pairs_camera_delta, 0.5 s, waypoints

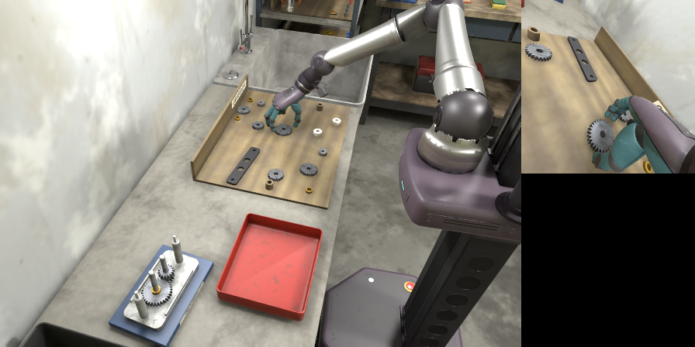R 78 -160 1356, -2 74 68, -98 13 -17, 64, tips 15 8 124, 23 86 125, 6 86 125, -10 40 66, -21 39 59. Base. Camera 1697, 1 -73 -68

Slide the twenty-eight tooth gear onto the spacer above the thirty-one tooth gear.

position x=-1 y=+8 z=+7 rotation rx=+0.1 ry=+0.0 rz=+0.0 grip=+1 thumb thumb_x=+0 thumb_y=+0 thumb_z=+0 index index_x=+0 index_y=+0 index_z=+0 middle middle_x=+0 middle_y=+0 middle_z=+0 ring ring_x=+0 ring_y=+0 ring_z=+0 little little_x=+0 little_y=+0 little_z=+0 | base forward=+0 left=+0 turn_left=+0.0
